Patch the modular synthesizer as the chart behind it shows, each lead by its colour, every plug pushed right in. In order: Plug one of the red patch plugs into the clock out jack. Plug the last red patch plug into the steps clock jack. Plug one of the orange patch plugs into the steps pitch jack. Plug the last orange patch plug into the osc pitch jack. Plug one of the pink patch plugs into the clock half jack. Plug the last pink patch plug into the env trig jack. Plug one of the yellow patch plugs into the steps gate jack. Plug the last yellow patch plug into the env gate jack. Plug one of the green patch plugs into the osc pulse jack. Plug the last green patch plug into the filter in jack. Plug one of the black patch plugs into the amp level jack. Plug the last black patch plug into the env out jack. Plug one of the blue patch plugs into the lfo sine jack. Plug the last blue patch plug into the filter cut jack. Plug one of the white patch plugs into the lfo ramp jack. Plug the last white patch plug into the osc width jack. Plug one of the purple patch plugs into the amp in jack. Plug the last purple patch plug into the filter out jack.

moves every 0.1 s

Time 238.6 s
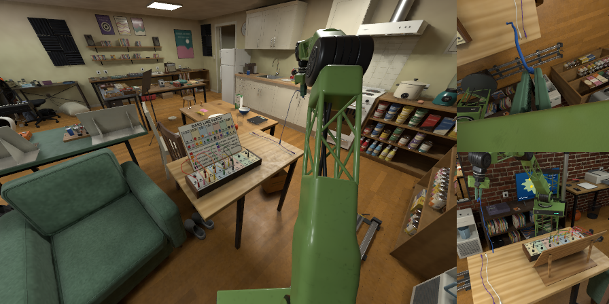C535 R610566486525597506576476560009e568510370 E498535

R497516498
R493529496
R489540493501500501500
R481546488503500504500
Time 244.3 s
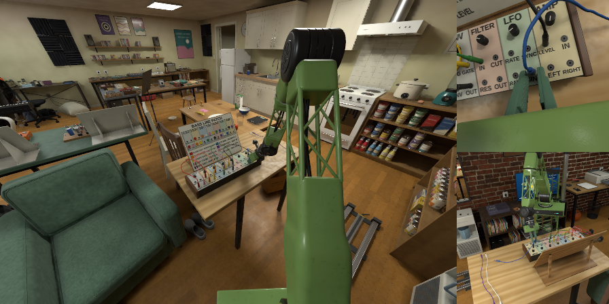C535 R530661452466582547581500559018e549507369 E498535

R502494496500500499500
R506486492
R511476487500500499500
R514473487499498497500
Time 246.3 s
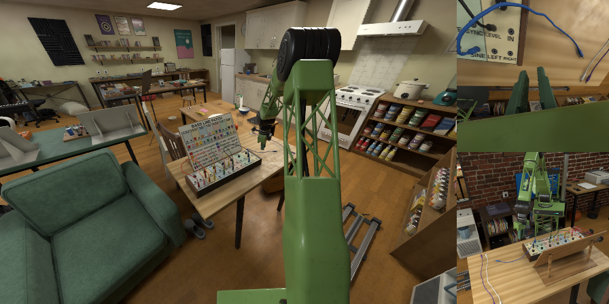C535 R557646467513598515544481588018e546507369 E498535

R525498532490486477504
R525501533490486476500
R525506532490486476500
R523514530489485475500
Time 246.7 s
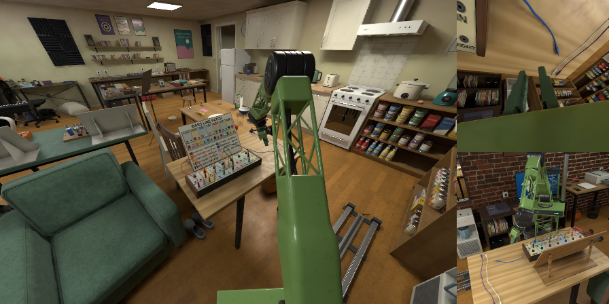C535 R568647481544590506518485597022e541519382 E498535

R522521529489485475500
R519524527490486477500
R517523523491488480500
R513518517493491485500
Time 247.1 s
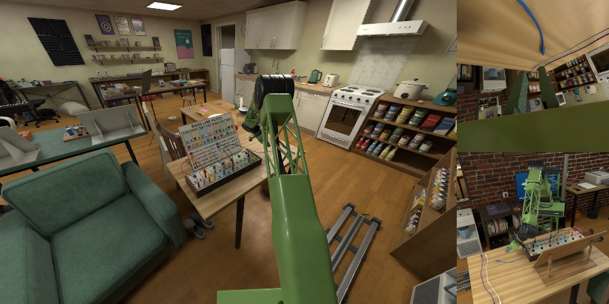C535 R575655491567574505498496600022e537536397 E498535

R508513510496494490500
R504506504498497494500
hold
hold
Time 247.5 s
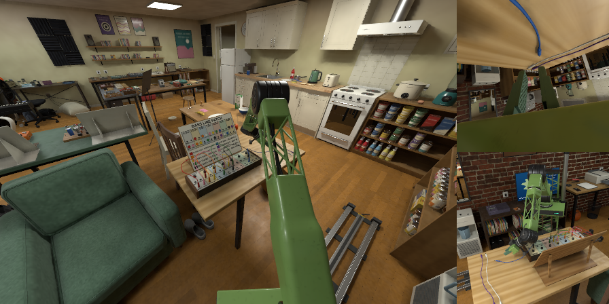C535 R577658494573568505492500600022e535542401 E498535

hold
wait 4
R507504502500500499500
R516509506501501496500
R528517511501503493500
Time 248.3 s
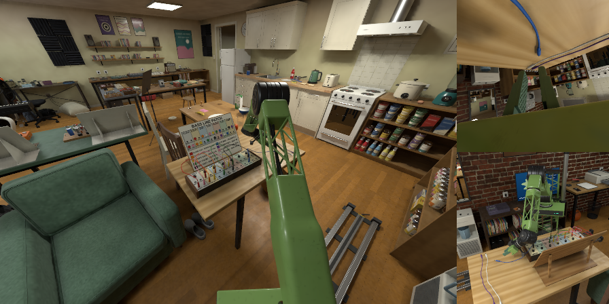C535 R579659494574567505493500600022e537544403 E498535

R534522514500504492500
R529525512500503493500
R518523507501502495500
R508516503
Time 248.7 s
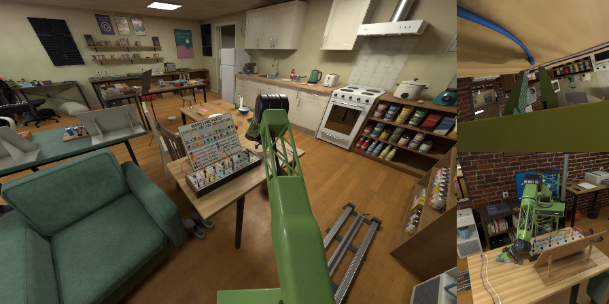C535 R592670499581558502498500600022e541557411 E498535

R503511501
R500505500
hold
hold
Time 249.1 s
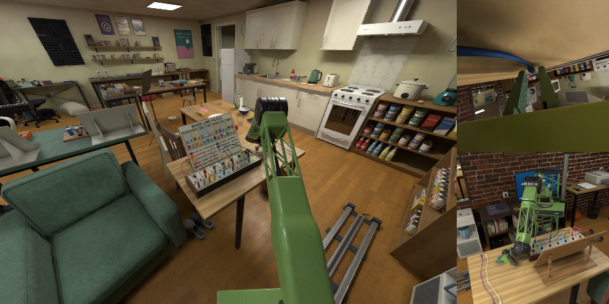C535 R593673500582558502498500600022e542560412 E498535

hold
hold
R500501499499502500496
R499502499499503499478
hold
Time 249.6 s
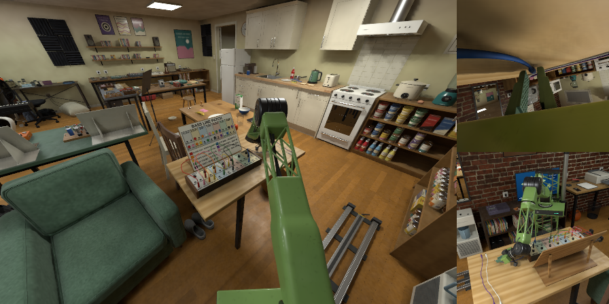C535 R593674499582557499500501600012e541561413 E498535

R500501500
hold
hold
hold
R500496500
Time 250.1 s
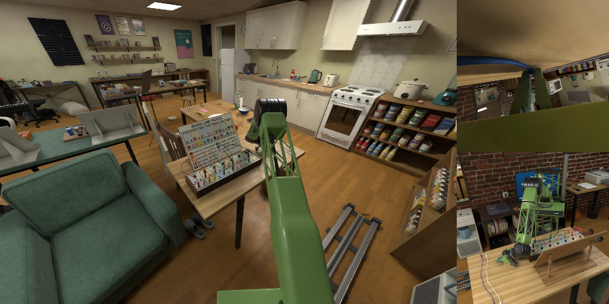C535 R593674499582557499501501600009e541561413 E498535

R500490500501501501500
R499477500502503504500
R498466499504504508500
R496458497506506513500
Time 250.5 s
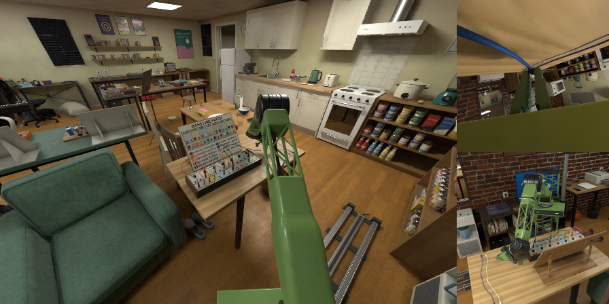C535 R592665499579562498504497600009e542554409 E498535

R494457493508508518500
R489466486510510521500
R484476478512512523500
R481486472512512524500
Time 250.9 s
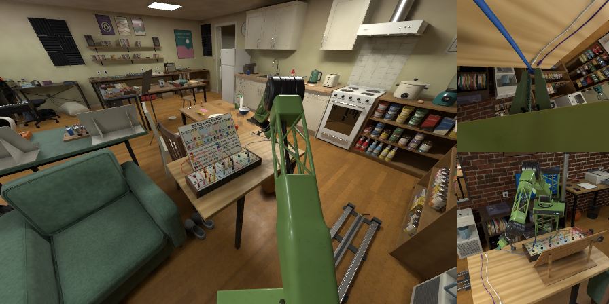C535 R588650493557582500521486597009e548536396 E498535

R479491468512512525500
R477493466512512525500
R477493467511512525500
R476494470511512525500
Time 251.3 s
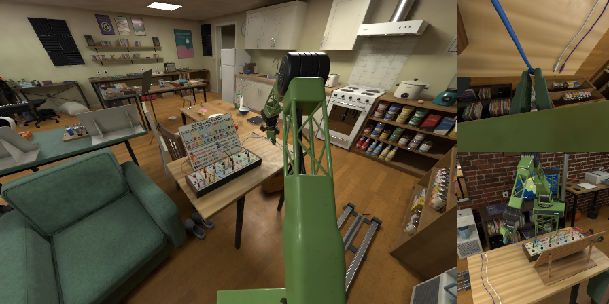C535 R578646480526596509544480588009e553518381 E498535

R475496473511512524500
R476497476510510521500
R477498480509509519500
R479499483508508517500
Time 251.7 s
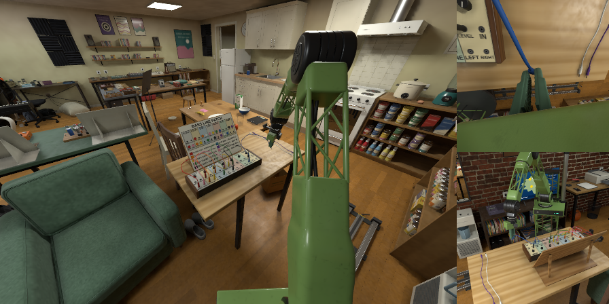C535 R569645470501598521561483577009e557507369 E498535

R481499486507507515500
R483499487506506514500
R484500488506506513500
R483499487506505512500
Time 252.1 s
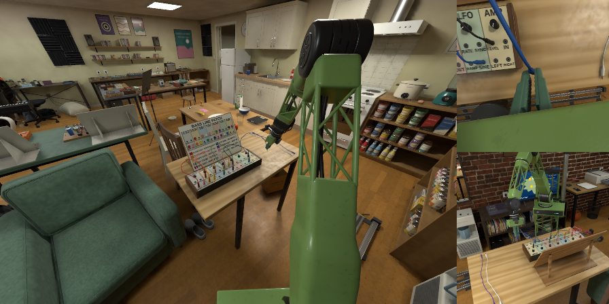C535 R560644464481592533573490568009e559503363 E498535

R482499486505505511500
R482499486505505510500
R481499485505505510500
R475499481504504509500
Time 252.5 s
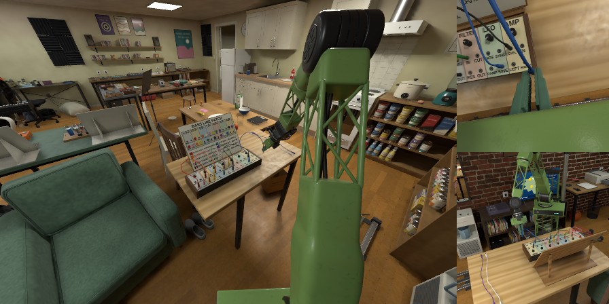C535 R552643458471586542579497561009e559500358 E498535

R465500473503503507500
R457501465502502504500
R453501462501501502500
R455505465
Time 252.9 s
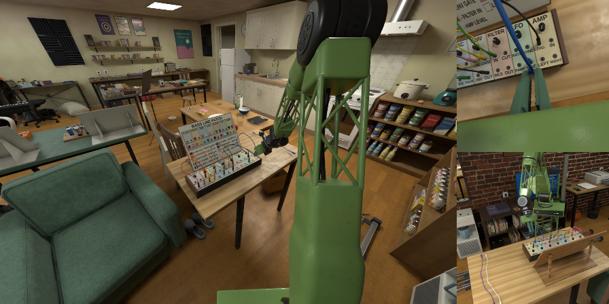C535 R537644446467582547581500558009e550495352 E498535

R462512472
R470520484
R478526499
R482523512
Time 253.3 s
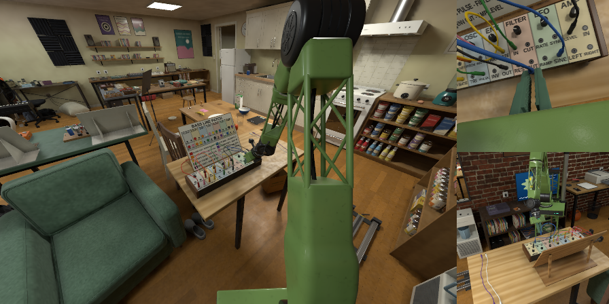C535 R522650436467582546581500558009e542496355 E498535

R482513521
R481505525
R481502526
R485501522
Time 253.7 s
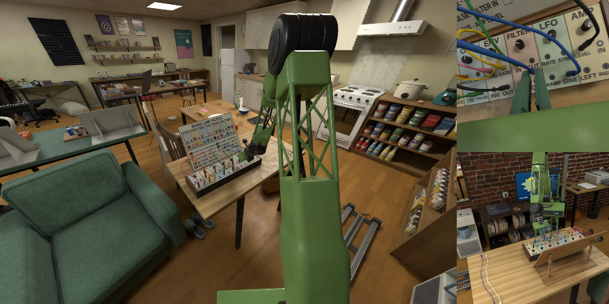C535 R513655447466582546581500558009e537502362 E498535

R489499514
R494499508
hold
hold
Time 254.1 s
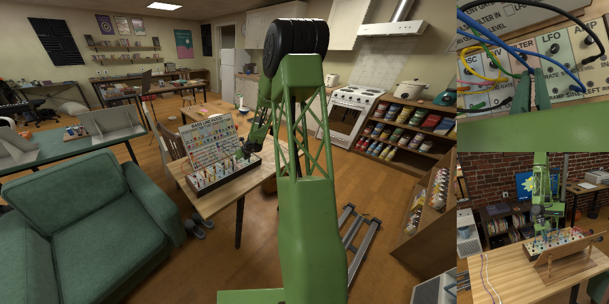C535 R510655451466582546581500558009e535503364 E498535

hold
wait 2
R500502500
R500503500
R500504500
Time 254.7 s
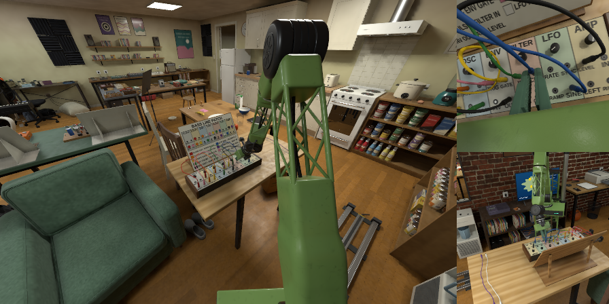C535 R510656451466582546581500558009e535504365 E498535

R500505500
R500506500
R500505500
R501505500
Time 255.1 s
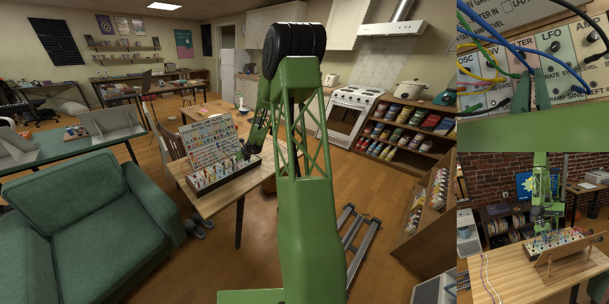C535 R510658451466582546581500558009e535505366 E498535

R500507500
R500508500
R500507500
R501509500
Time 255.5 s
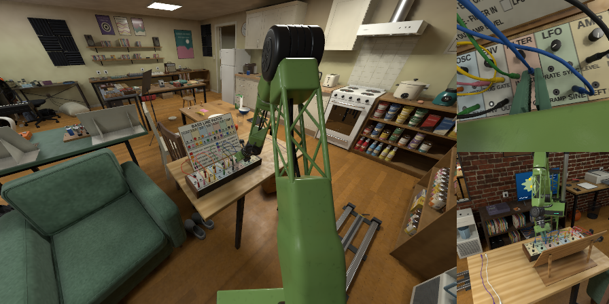C535 R510659451466581547581500558009e535506367 E498535

R501510500
R500507500
R500500500500500500500
hold
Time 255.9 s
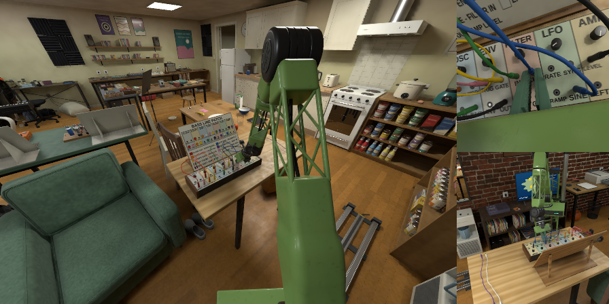C535 R510660451466581547581500559009e535506368 E498535

hold
R500500500499500499500
hold
hold
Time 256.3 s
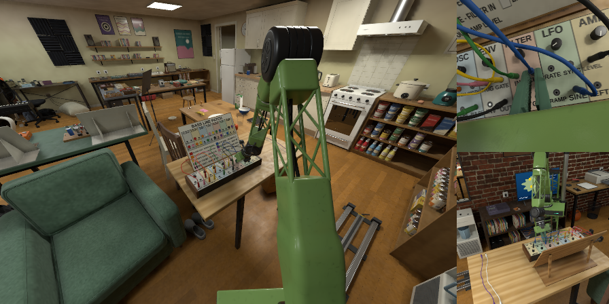C535 R510660451466582546581500559009e535506368 E498535

R501500500500500500510
R501501500500500500509
hold
hold
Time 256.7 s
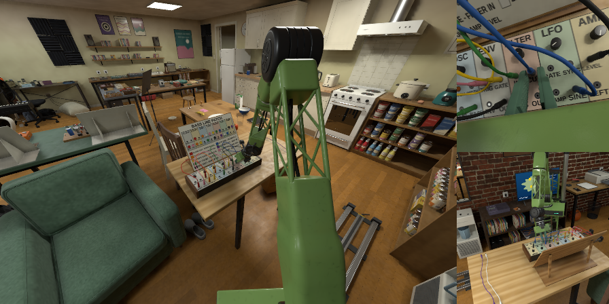C535 R510661451466582546581500559018e535506368 E498535

R500499500
R501496498
R503492495
R508483488
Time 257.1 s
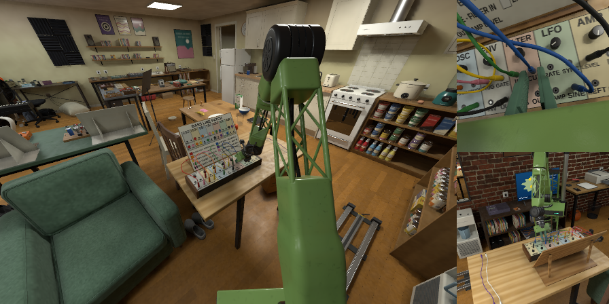C535 R510659450466582546581500559018e535505366 E498535

R514474482500500499500
R519466474
R522464470499500499500
R519469476497500499500
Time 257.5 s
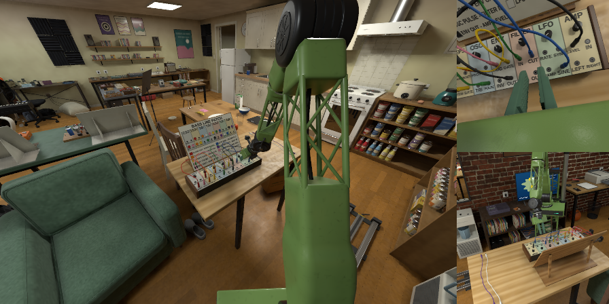C535 R518645440467582546581500559018e540494351 E498535

R513478485496499497500
R509485492495499496500
R509485493495500496500
R509485494495500497500
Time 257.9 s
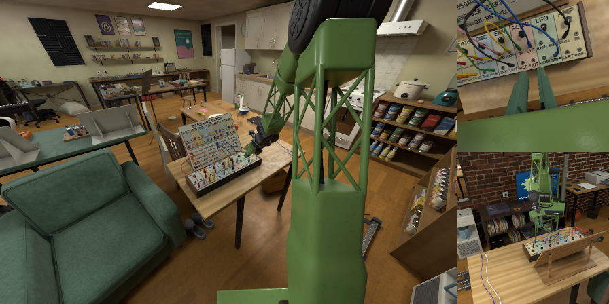C535 R523637434471587541581500559018e542488341 E498535

R507487496495499496500
R506490498494499496500
R504491500494499496500
R505490500493499495500
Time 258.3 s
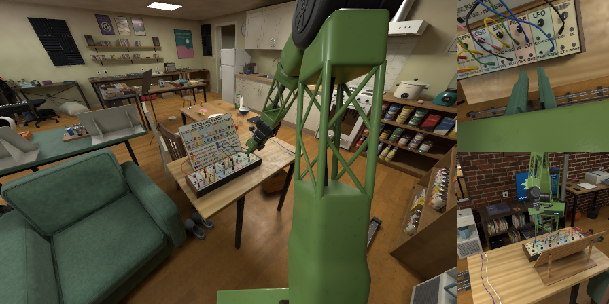C535 R526632433475591533580500560018e542486337 E498535

R506488499492499494500
R506488500493499494500
R506490501494499494500
R504493500495500496500
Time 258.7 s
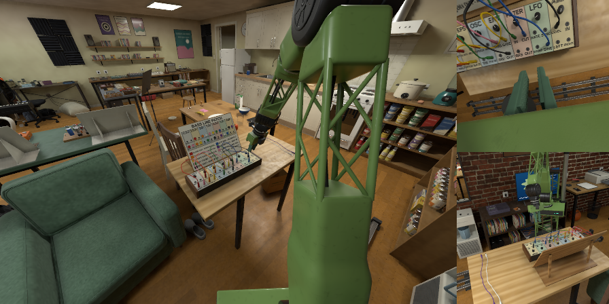C535 R528627433481595524579500561018e541485336 E498535

R502497500497500498500
hold
hold
hold
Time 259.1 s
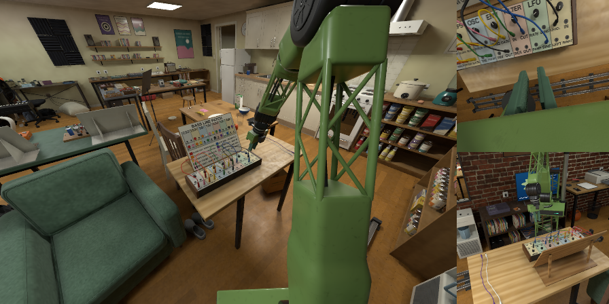C535 R529626433484597520579500561018e541486336 E498535

B502497500
B508489500
B517477500
B526465500
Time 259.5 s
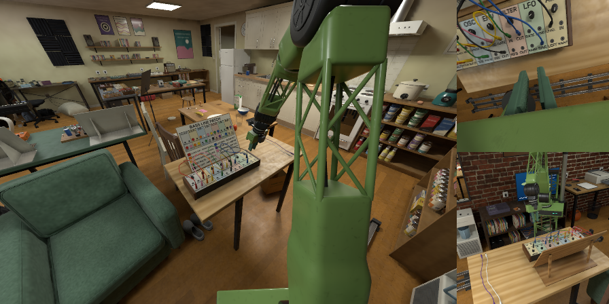C535 R529626433484597520579500561018e541485336 E498535

B532457501
B534453501
B534454500
B532458500
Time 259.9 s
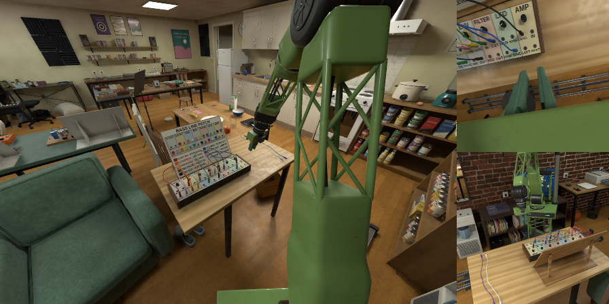C535 R529626433484597520579500561018e540486336 E498535

B526464501
B519474501
B510487500
hold
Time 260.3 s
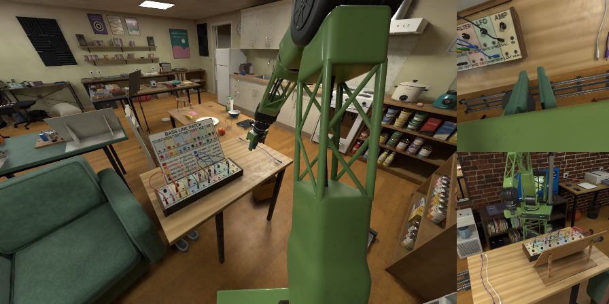C535 R529626433484597520579500561018e541486336 E498535

hold
hold
hold
hold
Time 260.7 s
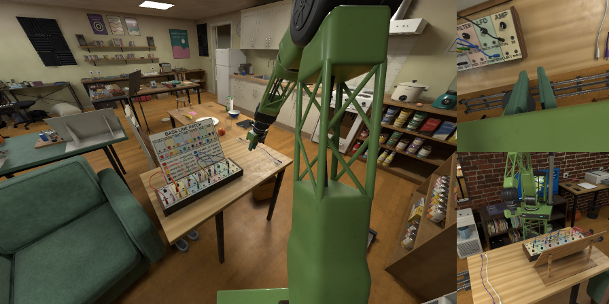C535 R529626433484597520579500561018e541486336 E498535

hold
R504504503498500498504
R510509508494500495500
R518517516489500492500
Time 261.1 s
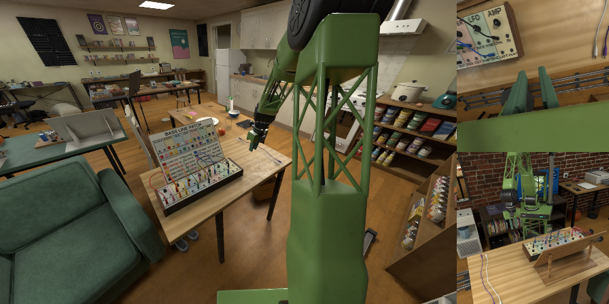C535 R532629435489598514579500562022e541487339 E498535

R525523522485500488500
R529527526482500486500
R531527526481500485500
R532526526481500484500
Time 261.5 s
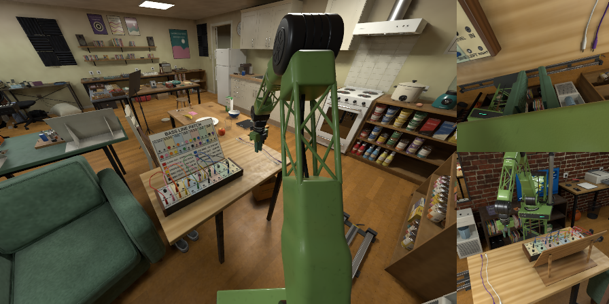C535 R545640446509599487579501561022e541501362 E498535

R531526527482500484500
R530525526482500485500
R529523525482500485500
R528522525483500486500
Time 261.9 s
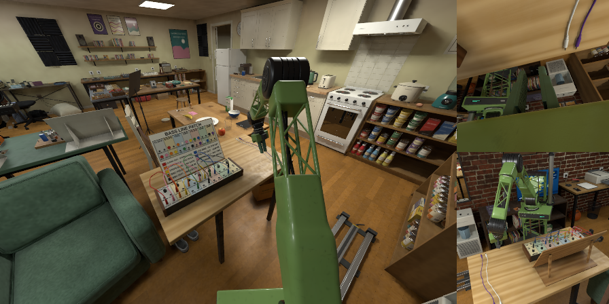C535 R556649456527590465579501561022e540523386 E498535

R527521524483500486500
R527520524483500486500
R522517520486499488500
R515511513491499492500
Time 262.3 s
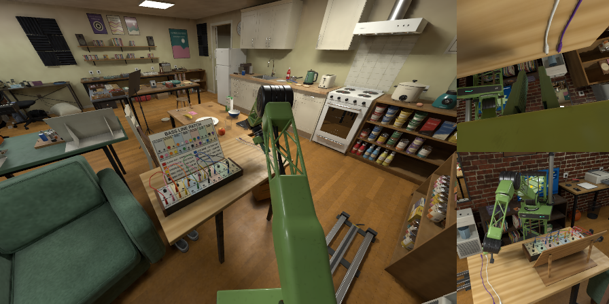C535 R568657466543571444579500561022e541547404 E498535

R508504507495500495500
R503503503
hold
hold
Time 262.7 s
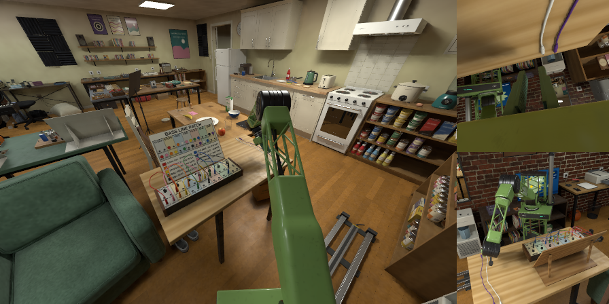C535 R569658468545568442579500561022e541552408 E498535

hold
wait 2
R500499500
hold
hold
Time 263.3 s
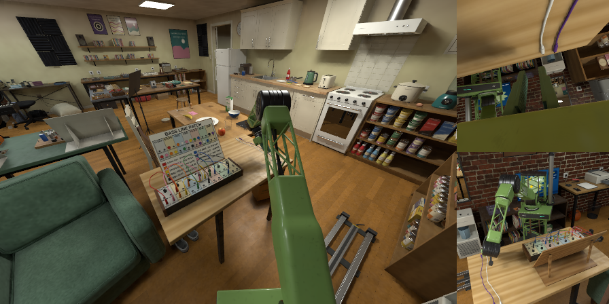C535 R569658468545568442579500561022e541552408 E498535

hold
R507504496499500499500
R516509492497500498500
R527517487494500496500
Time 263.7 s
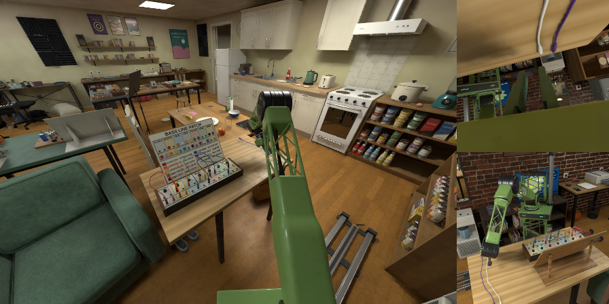C535 R574661465546565440579500561022e543553408 E498535

R534522484493500495500
R528525487494500496500
R518523491496500497500
R507518496
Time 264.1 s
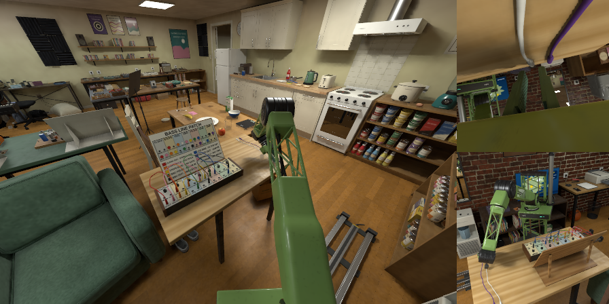C535 R584670460549558435579501561022e549560412 E498535

R502511499
hold
hold
R500500500
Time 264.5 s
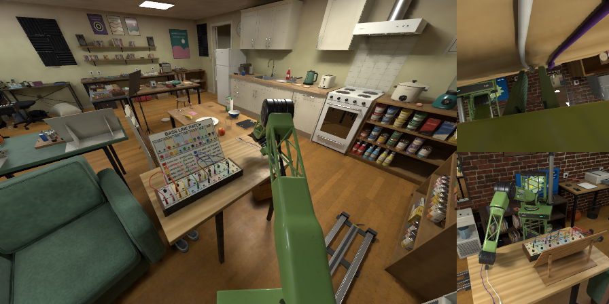C535 R584673460550558435579500561022e549562413 E498535

hold
hold
hold
R499501500500500500496
R499502501500500500478
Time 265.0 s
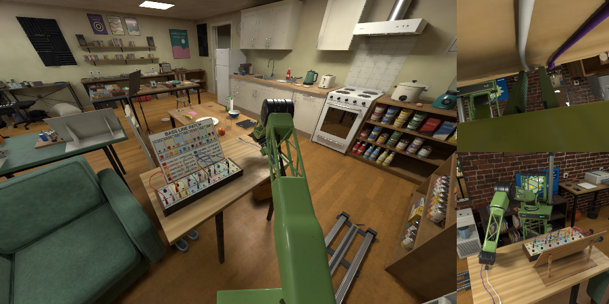C535 R584673460550558435579500561020e549562413 E498535

R499502501
hold
hold
hold
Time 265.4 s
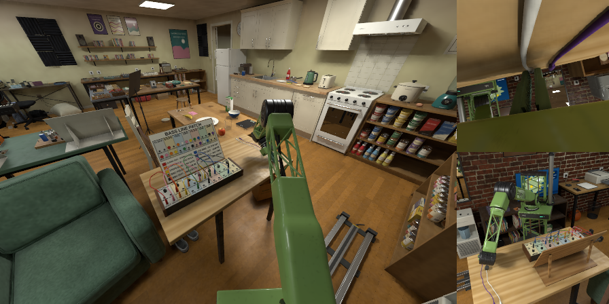C535 R584674460550557435579500561009e549562413 E498535

hold
R500497500
R499492500
R498482502501500500500
R496475506502499501500
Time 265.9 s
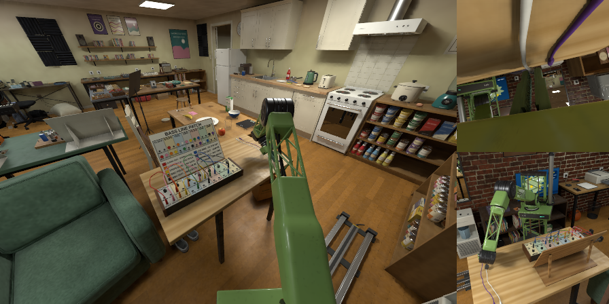C535 R584670461550558435579500561009e548560412 E498535

R489468515505499503500
R482463526509499505500
R475460535513499507500
R472460541515498508500
